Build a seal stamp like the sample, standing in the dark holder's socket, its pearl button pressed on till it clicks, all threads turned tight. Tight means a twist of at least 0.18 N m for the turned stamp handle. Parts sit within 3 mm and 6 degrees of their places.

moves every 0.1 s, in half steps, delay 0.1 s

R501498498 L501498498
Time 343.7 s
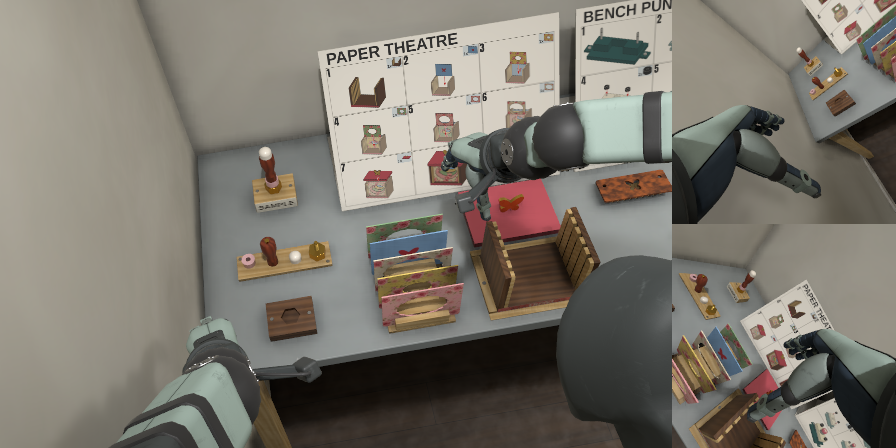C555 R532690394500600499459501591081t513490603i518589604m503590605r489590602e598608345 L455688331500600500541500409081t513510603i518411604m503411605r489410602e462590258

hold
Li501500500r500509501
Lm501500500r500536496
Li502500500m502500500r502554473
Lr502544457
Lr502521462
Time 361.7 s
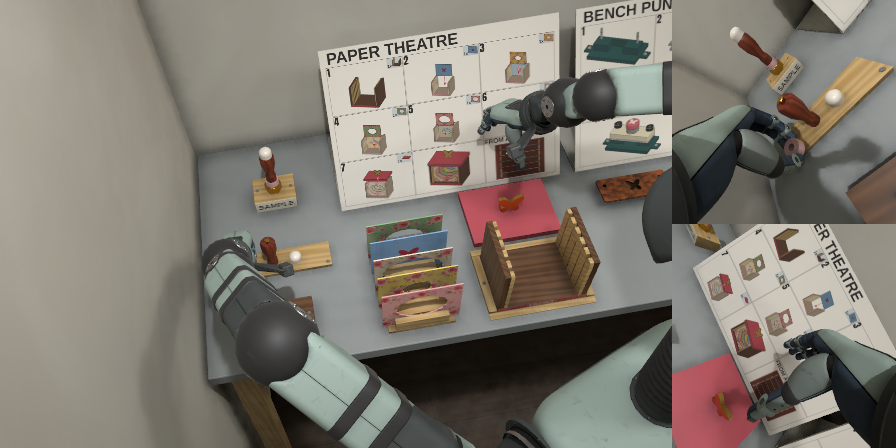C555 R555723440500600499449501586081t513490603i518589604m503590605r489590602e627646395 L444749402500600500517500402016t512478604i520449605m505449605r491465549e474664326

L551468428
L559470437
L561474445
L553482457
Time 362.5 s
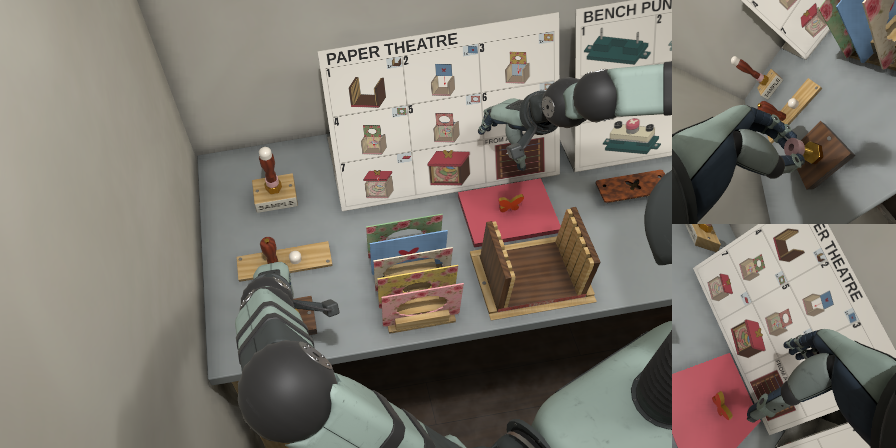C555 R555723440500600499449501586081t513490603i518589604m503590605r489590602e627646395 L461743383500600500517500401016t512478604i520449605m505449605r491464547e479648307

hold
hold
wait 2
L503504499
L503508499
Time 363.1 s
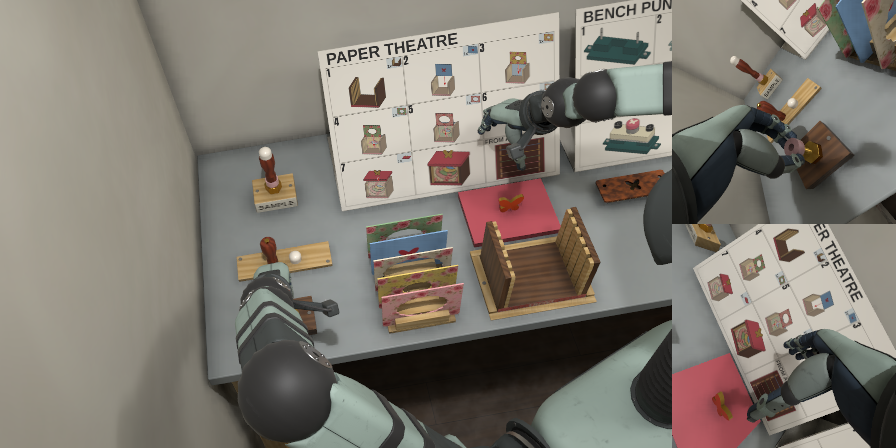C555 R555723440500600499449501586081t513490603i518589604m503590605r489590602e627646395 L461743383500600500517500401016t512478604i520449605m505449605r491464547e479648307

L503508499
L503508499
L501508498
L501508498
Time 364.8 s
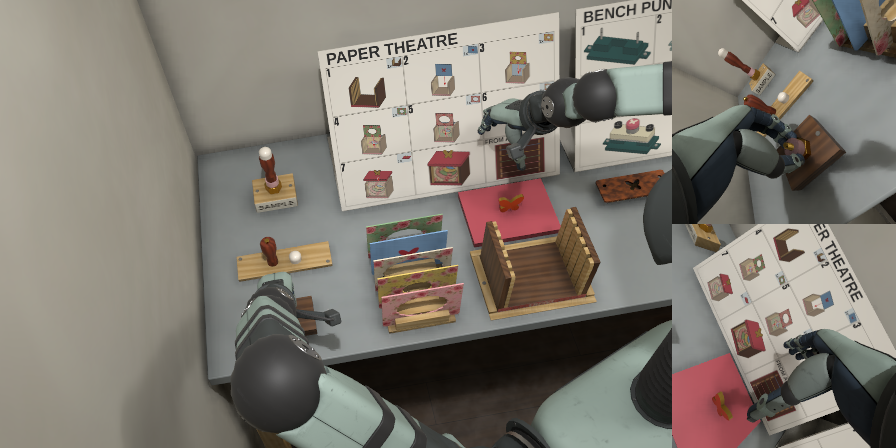C555 R555723440500600499449501586081t513490603i518589604m503590605r489590602e627646395 L461750383500600500517500401016t512478604i520449605m505449605r491463547e476651310

Lt500499500i500501500m500501500
Lt500501500i500499500m500499500
hold
L503496499t500501500i500499500m500499500
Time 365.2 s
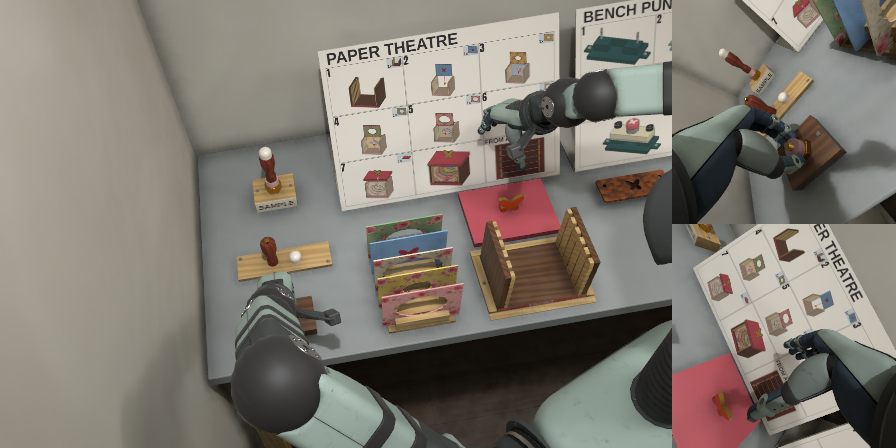C555 R555723440500600499449501586081t513490603i518589604m503590605r489590602e627646395 L461750383500600500517500401020t512480605i521447606m505448606r491463547e476651310

L503494499i500499500m500499500
L502486501500498500500t500504500i500495500m500495500
L499476506500492500500t500507499i499490499m500490499r500502503
L492460526500476500500t500509500i499488500m500488500r500502505
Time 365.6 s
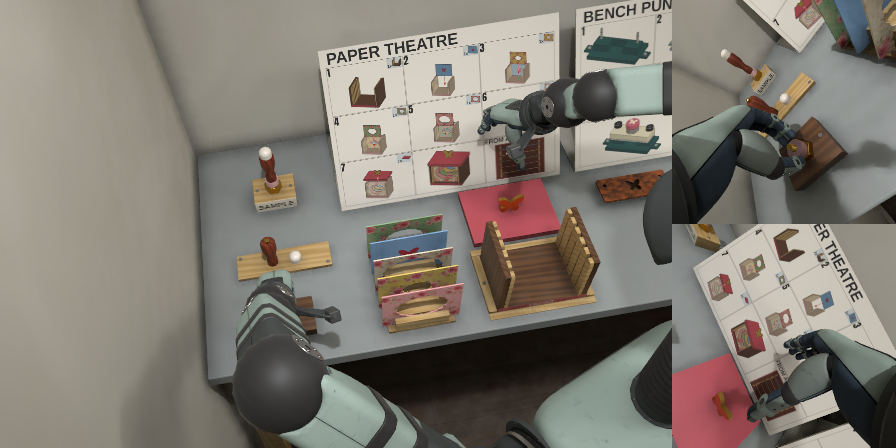C555 R555723440500600499449501586081t513490603i518589604m503590605r489590602e627646395 L461748383500600500518500402025t512482605i521444606m505444606r491463547e477651309

L485450549499458502500m500490500r500502506
L479450573499438502500i500495500r500501505
L473460586499424502500t501500500
L473470591500420500500r500500502
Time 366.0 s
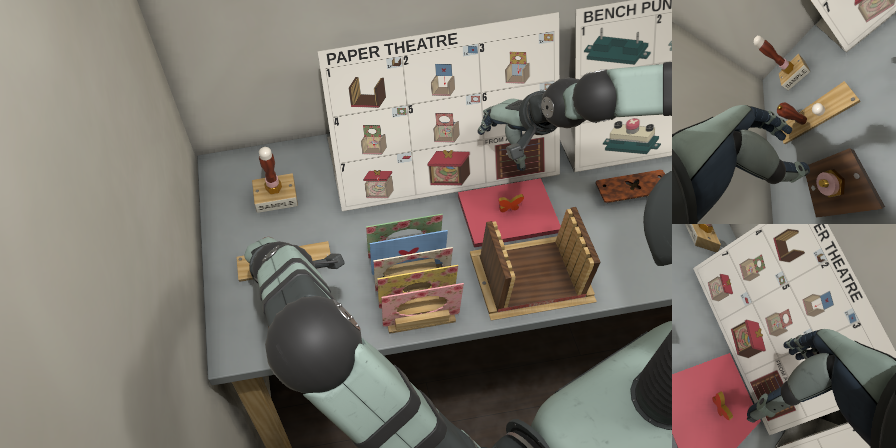C555 R555723440500600499449501586081t513490603i518589604m503590605r489590602e627646395 L457738395500600499552500414044t512489605i520434606m505433606r491466554e485647317

L476476585500426500500
L484488560502446501500
L493496533502468501500
L496498511502486501500
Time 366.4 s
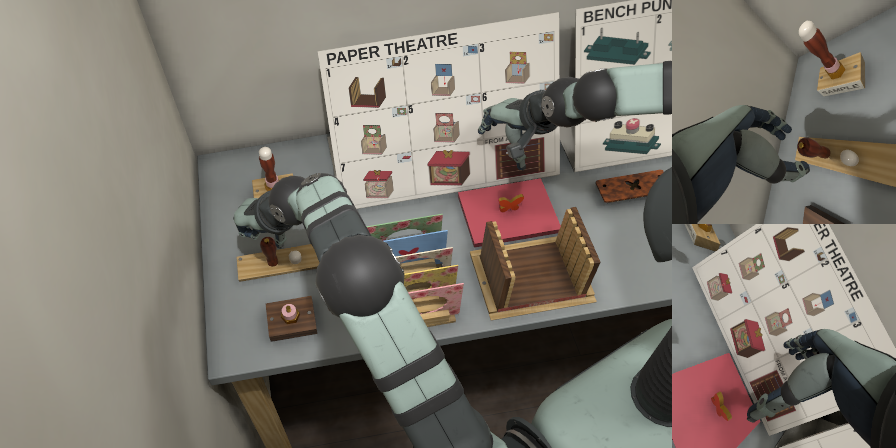C555 R555723440500600499449501586081t513490603i518589604m503590605r489590602e627646395 L453734411500600500585500447043t513488604i520433605m505433606r491466555e496652337

hold
hold
hold
L500514496t500498500i500502500m500503500
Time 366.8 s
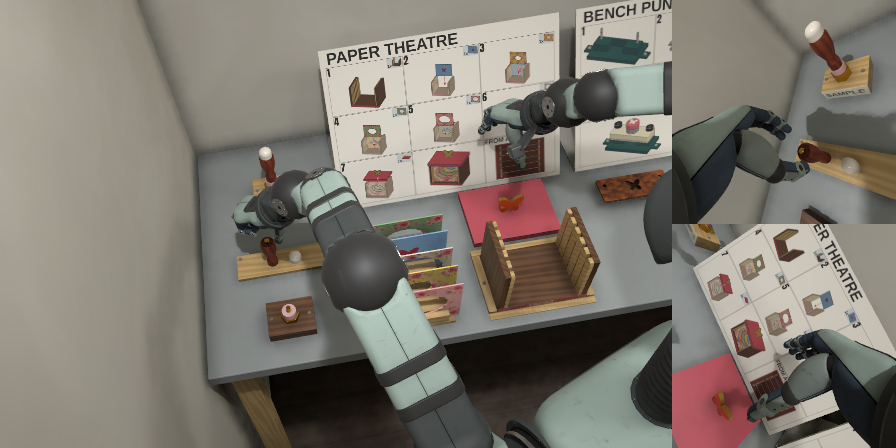C555 R555723440500600499449501586081t513490603i518589604m503590605r489590602e627646395 L453734412500600500587500450043t513488604i520433605m505433606r491466555e498654340

L501526494t500495500i500505500m500506500
L501534494i500505500
L502534497t500495500i500505500m500506500
L502528497t500496500i500505500m500506500
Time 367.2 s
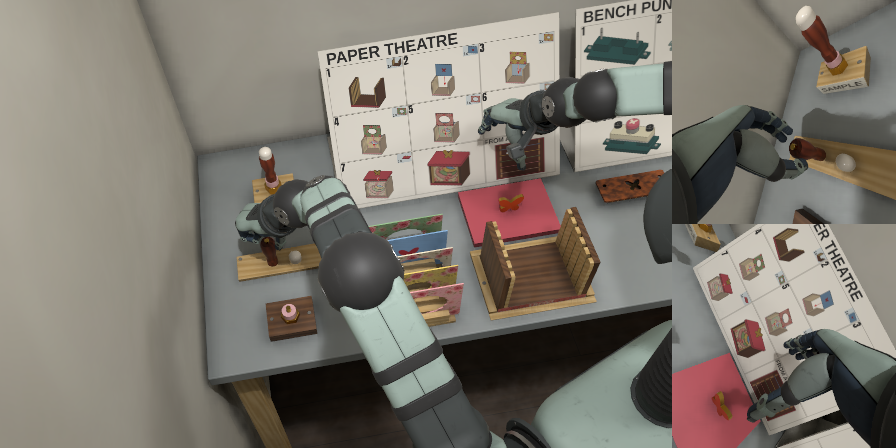C555 R555723440500600499449501586081t513490603i518589604m503590605r489590602e627646395 L453740411500600500587500450034t513484604i520437605m505438606r491466555e496656341

L502518497t500496500i500505500m500506500
L501508498t500496500i500505500m500506500
Lt500496500i500505500m500506500
Lt500496500i500505500m500506499
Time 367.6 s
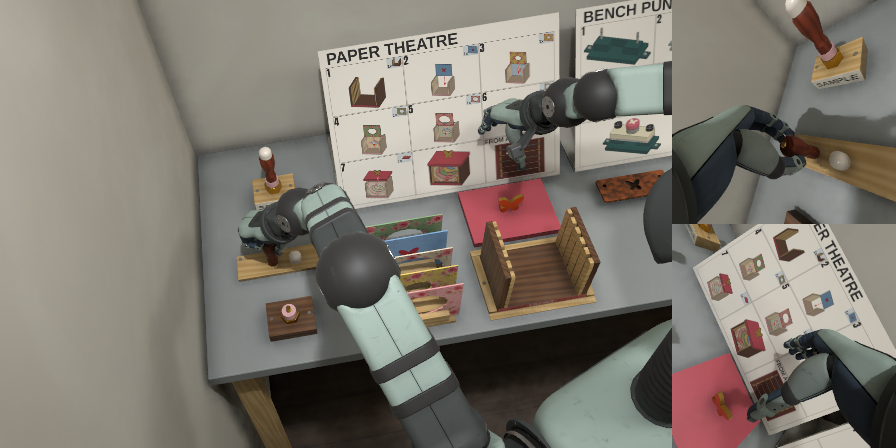C555 R555723440500600499449501586081t513490603i518589604m503590605r489590602e627646395 L453743411500600500587500450024t513480605i520443606m505445606r491466555e496658342

Lt500497500i500502500m500502499
Lt500491498i499503499m500504498r500500499
Lt501484496i499506498m499506497r500500497
Lt501483495i499507498m499508497
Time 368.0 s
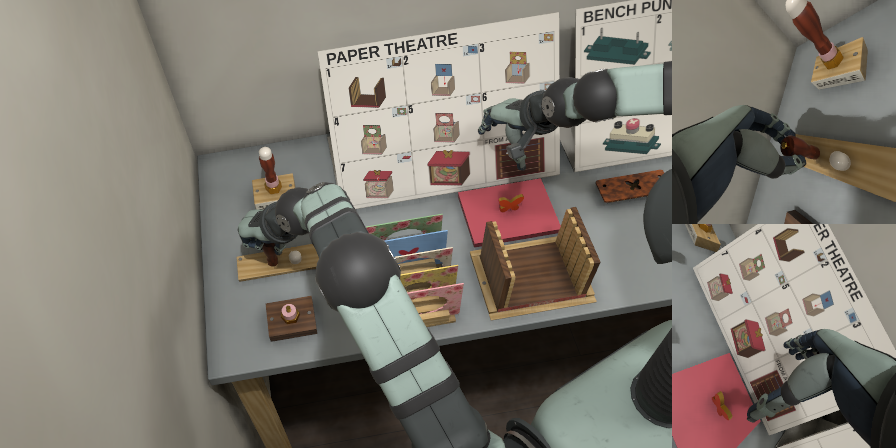C555 R555723440500600499449501586081t513490603i518589604m503590605r489590602e627646395 L453743411500600500587500450021t513480605i520445606m506447606r491466555e496658342

Lt501483495i499509497m499509496
Lr500500498
L499492497r500500498
L500486496500498500500r500500498
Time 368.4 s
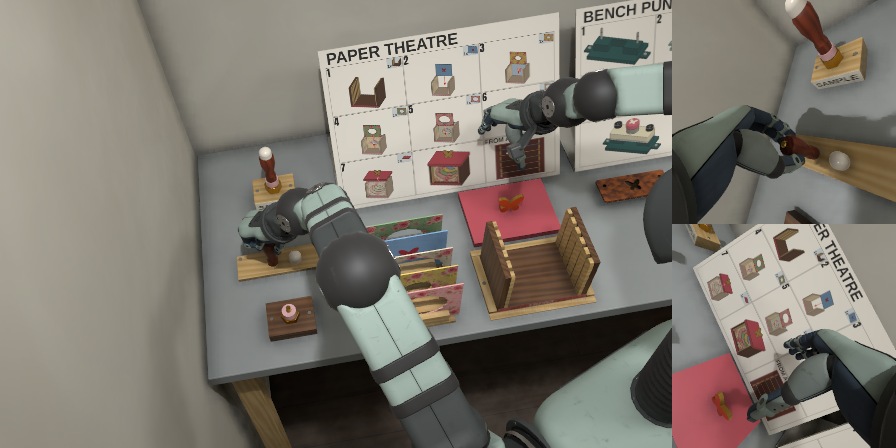C555 R555723440500600499449501586081t513490603i518589604m503590605r489590602e627646395 L453743411500600500587500450020t513478604i520445605m504447605r491466552e496658342

L504476486500490500500
L509468473500480500500r500499498
L517464450499464502500
L522466430499448502500
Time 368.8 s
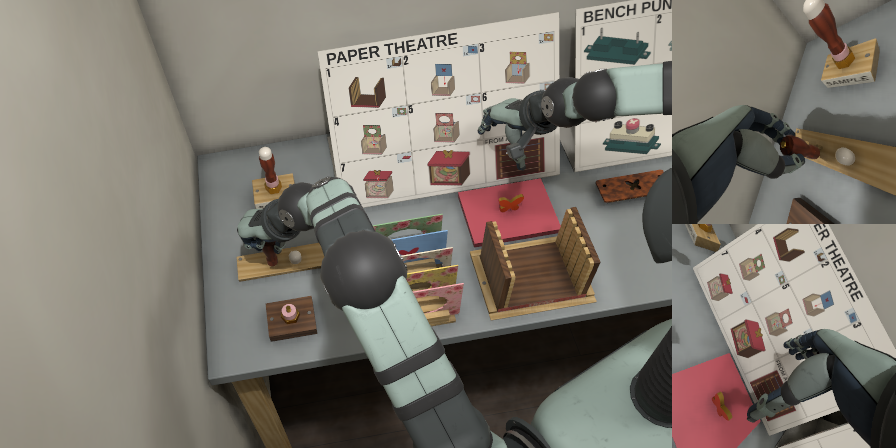C555 R555723440500600499449501586081t513490603i518589604m503590605r489590602e627646395 L454738407500600500592500460020t513478604i520445605m504447605r491465549e497655341

L524468419500438500500m501508497r500499498
L525472417500436500500
L525476420497440501500
L522482430497446501500
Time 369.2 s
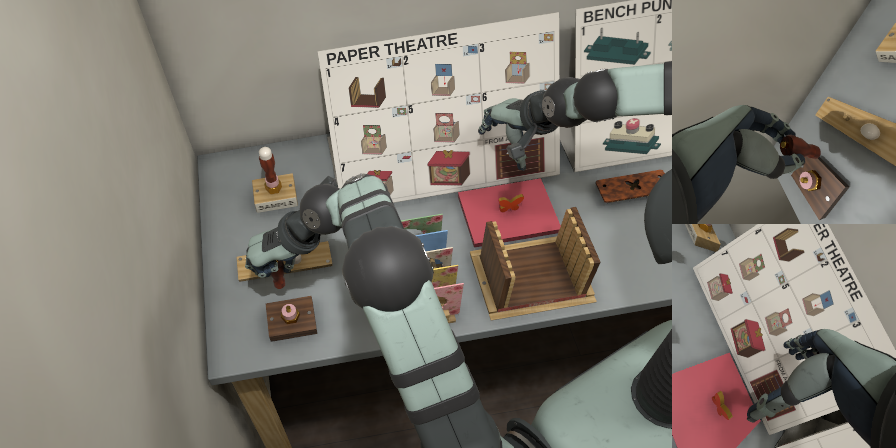C555 R555723440500600499449501586081t513490603i518589604m503590605r489590602e627646395 L459732391500600501600500503020t513478604i521445605m506447605r491464547e503648337

L515490451500462500500
L508500474500480500500
L503502488
hold
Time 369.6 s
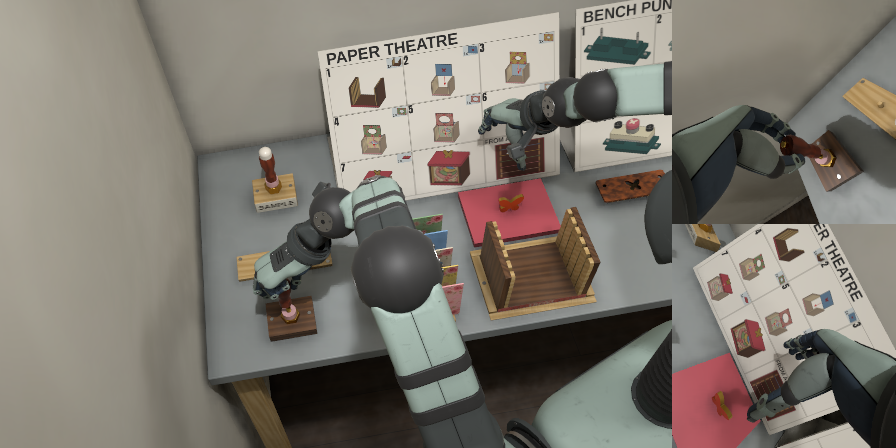C555 R555723440500600499449501586081t513490603i518589604m503590605r489590602e627646395 L462731382499600500597500526020t513478604i521445605m506447605r491464547e506646336

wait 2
L501502498
L504506498
L505508499
L504510498
